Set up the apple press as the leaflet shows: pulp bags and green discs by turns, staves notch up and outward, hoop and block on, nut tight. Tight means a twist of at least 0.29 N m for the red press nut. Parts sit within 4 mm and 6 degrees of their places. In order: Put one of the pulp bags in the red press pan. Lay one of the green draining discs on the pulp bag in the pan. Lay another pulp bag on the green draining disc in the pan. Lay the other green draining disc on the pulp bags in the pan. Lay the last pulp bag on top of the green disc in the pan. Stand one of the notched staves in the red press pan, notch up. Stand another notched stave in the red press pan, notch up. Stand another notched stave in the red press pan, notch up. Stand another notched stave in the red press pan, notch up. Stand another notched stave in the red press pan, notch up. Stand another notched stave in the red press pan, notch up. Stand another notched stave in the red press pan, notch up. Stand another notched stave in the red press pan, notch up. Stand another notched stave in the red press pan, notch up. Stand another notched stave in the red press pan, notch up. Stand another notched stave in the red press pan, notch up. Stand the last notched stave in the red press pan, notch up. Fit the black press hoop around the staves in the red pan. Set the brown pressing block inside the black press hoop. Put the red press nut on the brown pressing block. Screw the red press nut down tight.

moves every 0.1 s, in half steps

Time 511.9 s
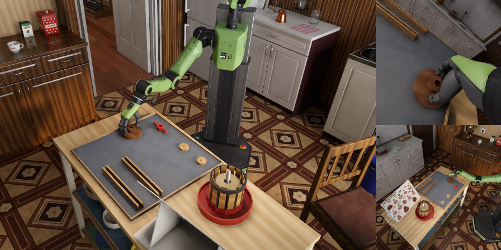C536 R438757598500600500427500431060t515510625i523584626m506584625r490540566e485730679

Rt500504500i500496500m500496500
Rt500512500i500488500m500488500
hold
Rt500510500i500489500m500490500
Rt500503499i500498499m500499499
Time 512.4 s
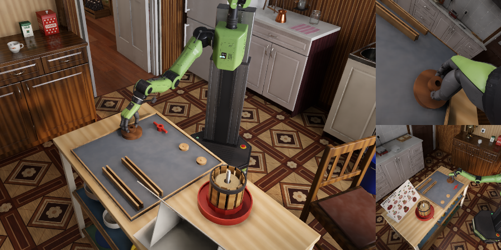C536 R438757598500600500427500431038t515520625i524573626m506572625r490540566e485730679

Rt501510498i500495499m500497499r500500497
Rt501518496i499492498m500494498
Rt501518496i499491498m500493498r500500497
Rt501519496i499488498m500490498r500500497
R500492500
R500484500r500500497
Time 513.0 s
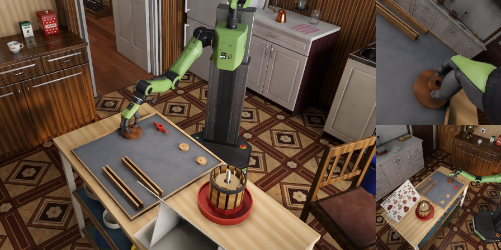C536 R438757598500600500427500431035t515522624i524572625m506572625r490541561e485730679

R500472500t502520495r500500497
R500464500
R500458500i498490498r500501497
R500458500
R500468500
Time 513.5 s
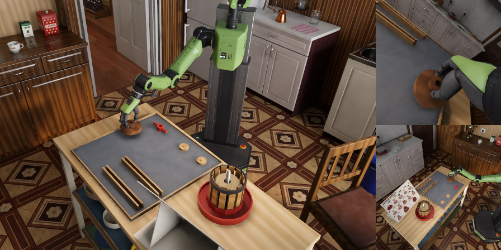C536 R438749598500600500427500431035t515522624i524572625m506571625r490541557e484726677

R500478500r500501499
R502490502
hold
hold
hold
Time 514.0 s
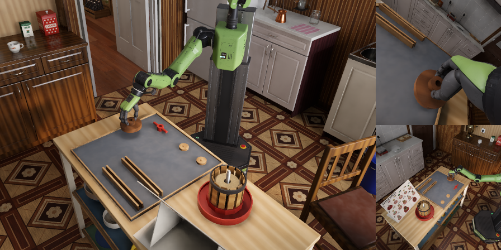C536 R438746598500600500427500431035t515522624i524572625m506571625r490542556e484725677

R510476488500496500500
R520452477500492498500
R528428468500488498500
R534418466500484500500
R538408468500482500500
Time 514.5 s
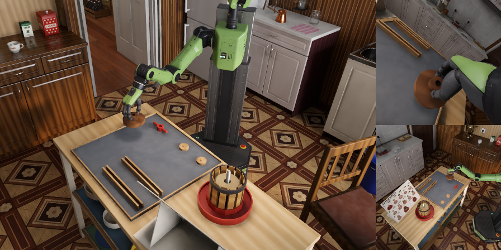C536 R444731591501600500435500424035t515522624i524572625m506571625r490542556e486716671

R541408469500482500500
R539406473500482500500
R540412477500484500500
R534424485498486500500t503520495r500501500
R526444488500490500500
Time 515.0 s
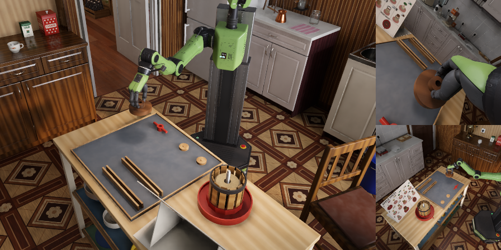C536 R453709585501600500446500416035t516522624i524572625m506571625r490543556e490701663

R513470495500494500500
R505488497
hold
hold
B501500501
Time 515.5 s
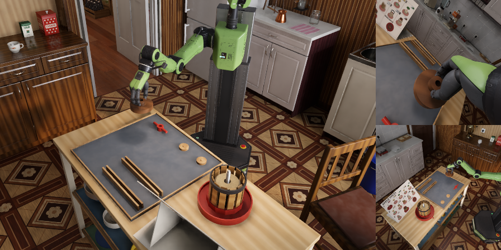C536 R454707585501600500448500415035t516522624i524572626m506571625r490543556e490697663

B506500508
B517500520
R503502495 B529501532
R504504491 B540501540
R501504494 B548501550
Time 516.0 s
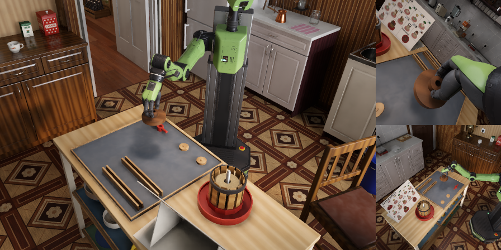C536 R474707557501600500459500409035t516522624i524572626m506571625r490543556e498697643

B555502559
R504498499 B559502568
B560502570
B559502570
B555502568
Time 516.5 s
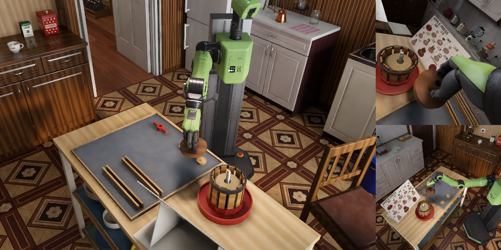C536 R520707507501600500483501401035t516522624i524572626m506571625r490543556e521697597

B548502561
Rt501519495m500491497 B539501550
R499496504 B528500536
B517500521
R493494508
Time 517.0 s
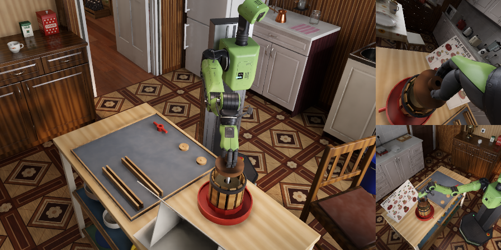C536 R549708486500600501497501400035t516522624i524572626m506571625r490543556e541697572

hold
hold
hold
hold
hold
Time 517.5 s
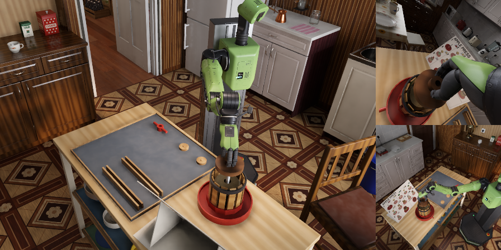C536 R549707486501600500497500400035t516522624i524572626m506571625r490543556e542698571

hold
hold
R500498500
hold
hold
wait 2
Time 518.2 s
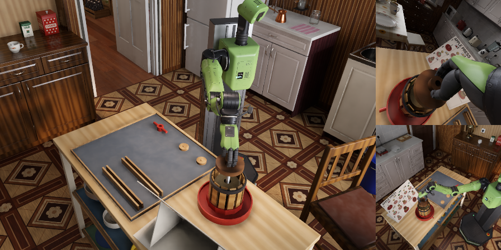C536 R549707486501600500497500400035t516522624i524572626m506571625r490543556e542697571

Rt500519496
hold
hold
R502512502498500500500
R505530503496498503500
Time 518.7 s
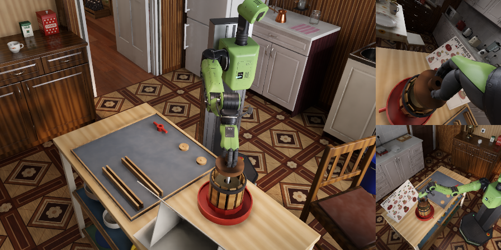C536 R549708486500600500497500400035t515521625i524572625m506571625r490543556e542698572

R504538501
R502530500
R500526500500502500500
R500530502
R500532502500502500500
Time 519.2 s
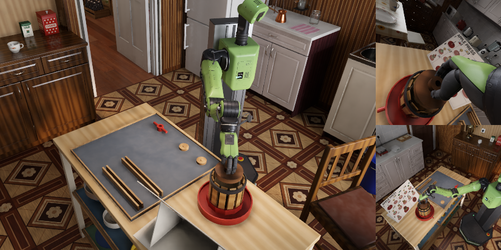C536 R550718486499600499497499400035t515521625i524572625m506571625r490543556e542706573

R500532500
R500530500
R500530500500502500500
R500528502
R500524502t501516496i498491498m500493497
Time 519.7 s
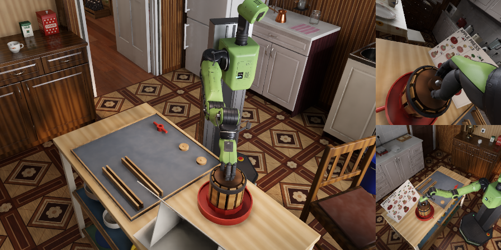C536 R550726486499600499496499400035t515521625i524572625m506571625r490543556e541712574

R500514500t501507499i499496499m500497499
Rt500499500i500501500m500501500
Rt500498500i500502500m500502500
Rt500497500i500503500m500503500
Rt500497500i500504500m500504500
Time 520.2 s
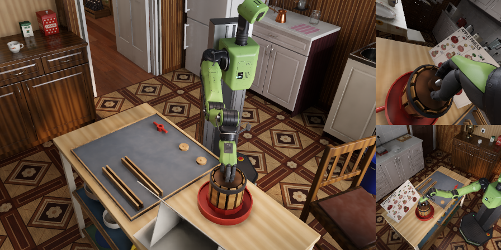C536 R550727486499600499496499400041t515518625i524575626m506574625r490543556e541713575

Rt500492500i500508500m500509500r500499503
Rr500498506
Rm500505500r500497507
Rr500498506
Rr500499504
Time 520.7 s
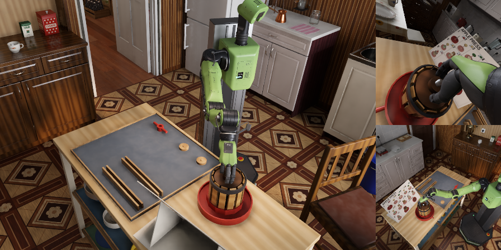C536 R550727486499600499496499400056t515511625i524582626m506582625r490540564e541713575

R500488500
R500470500
R502456500r500500501
R502456502500498500500
R500470502
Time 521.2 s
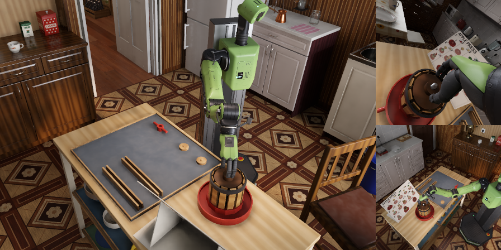C536 R550719486499600499496499400057t515511625i524582626m506582625r490540566e541708573

R500488500
hold
hold
R500478500
R500458500498498500500
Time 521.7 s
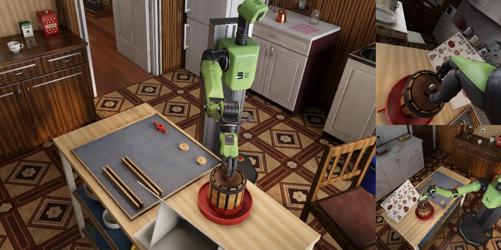C536 R550715486500600499497499400057t515511625i524582626m506582625r490540566e542706573

R500448500
R500458502500498500500
R500472500
R500490500
hold
hold
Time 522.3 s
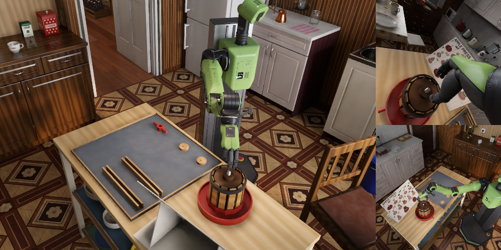C536 R550708486500600499498499400057t515511625i524582626m506582625r490540566e542700572

B497500497
B488500487
B474501472
R495496507 B461502456
R492492510 B450503444
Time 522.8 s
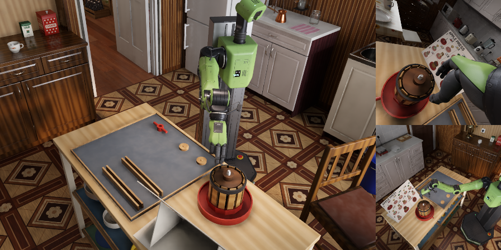C536 R534709497499600499491499400057t515511625i524582626m506582625r490540566e532700583

B442503437
B437504433
R502498502 B435504431
B436504432
B441504438
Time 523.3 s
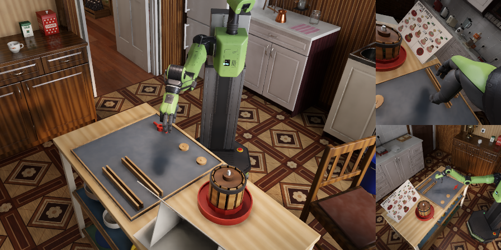C536 R487708544499600499468499405057t515511625i524582626m506582625r490540566e505700628

B450503446
R504502497 B461502459
R505504493 B473502473
B487501487
R503504493
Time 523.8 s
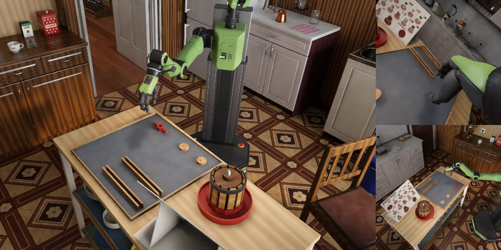C536 R465707576499600498456498410057t515511625i524582626m506582625r490540566e495700656

R503504493
hold
hold
hold
hold
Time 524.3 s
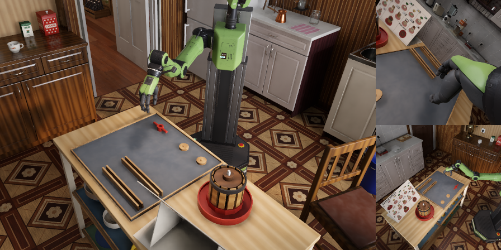C536 R466708575499600499456498410057t515511625i524582626m506582625r490540566e495700656

hold
R500524508500504500500t500502500i500499500m500499500
R500546520500508500500t500508500i499496500m500496500r500500499
R503572532502510500500t500504500i500498500m500498500r500501500
R504580540502512500500t500511498i499494499m500494499r500501498
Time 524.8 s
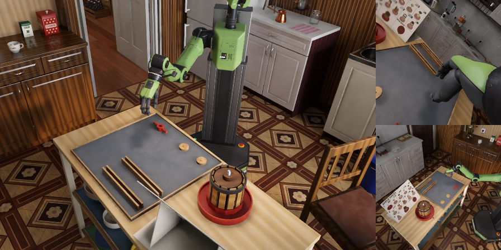C536 R466716579499600499452499412049t515516625i523580626m506580625r490540565e495710658

R508586547502512500500t500497500i500501500m500501500r500500501
R511582553500512500500t500496500
R515578560502510500500
R517574562502510500500
R522568565502510498500
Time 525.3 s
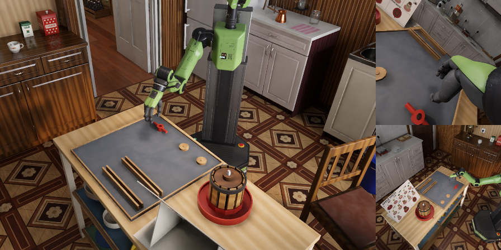C536 R469737593499600499444499417052t515514624i523580626m506580625r490540566e495734670

R522564565502508500500
R520550557502506500500
R516538546502504500500
R512522530
R508514517500502500500
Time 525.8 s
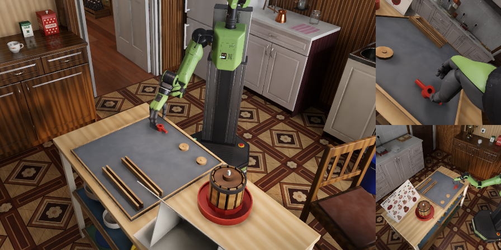C536 R474749607500600500440500420052t515514624i523580626m506580625r490540566e495747683

R504506507
hold
hold
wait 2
R502518502502500500500
R500538502
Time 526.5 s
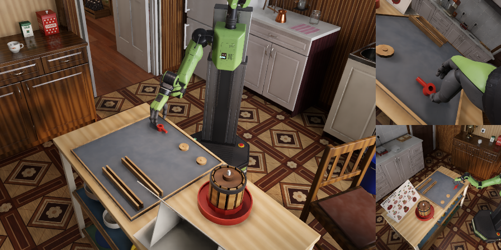C536 R474751608500600500439500421052t515514624i523580626m506580625r490540566e495749684

R500546502
R500540500
R502532500500498500500
R502522500
R500512500
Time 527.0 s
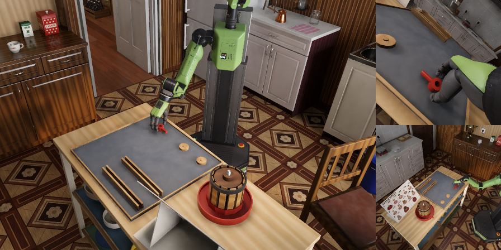C536 R474760608500600500440500420052t515514624i523580626m506580625r490540566e497752688

hold
R500500500
Rt500505500i500496500m500496500
Rt500513500i500488500m500488500
Ri500488500
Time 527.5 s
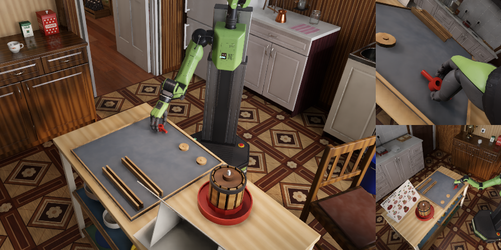C536 R474761608500600500440500420043t515518624i524576626m506576625r490540566e497753689

Rt500501500i500499500m500499500
Rt500507498i500497499m500497499r500500498
R500500500t501514496i499493498m500494498r500500497
Rt502521495i499489498m499489497r500500497
Rt502517496i499490498m499492498r500500497
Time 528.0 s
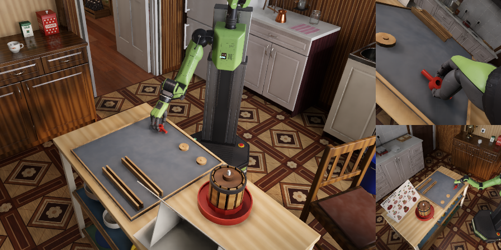C536 R474761608500600500440500420027t515527623i524570625m506568624r490540563e497753689

R500498500t502517496i499490498r500500497
R500492500m500493498r500500497
R500484500i499489497r500500497
R500472500500502500500r500501497
R500466500
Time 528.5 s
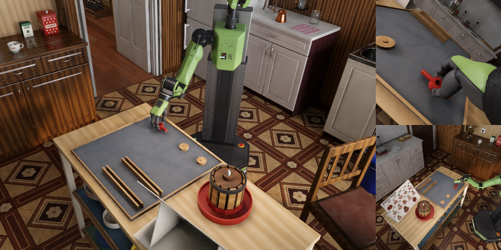C536 R474758608500600501439501421026t515527624i524569625m506568625r490541558e496752688

R502468500
R502476500t501517495r500501498
R500488500
R500494500
Rt502517495r500501499
hold
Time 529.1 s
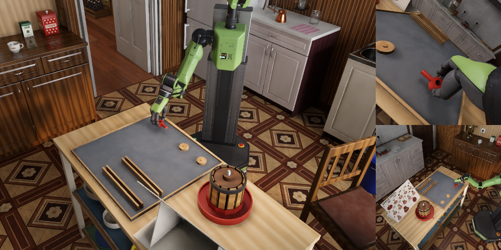C536 R474754608500600501439501421026t515527624i524569625m506568625r490542556e496750685

hold
hold
R494484481500498500500
R485466458500496500500
R481446439500494500500
R479436431500494500500
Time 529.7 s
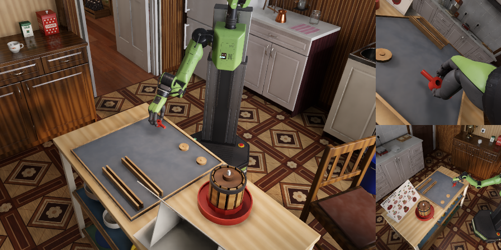C536 R472748600500600501441501419026t515527624i524569625m506568625r490543556e495743678

R479428431498492500500
R482422432498492500500
R485416438498490500500
R488412443498490500500
R491410449498488500500
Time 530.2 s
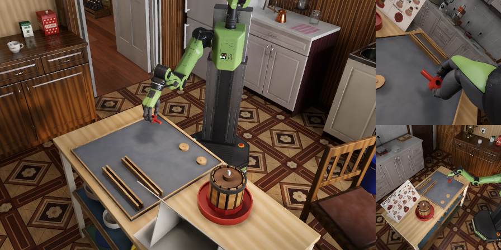C536 R467730585501600501447501415026t515527624i524569625m506567625r490543556e495720662

R495410456498488500500
R499422465498490500500
R501440477498492500500
R502466489
hold
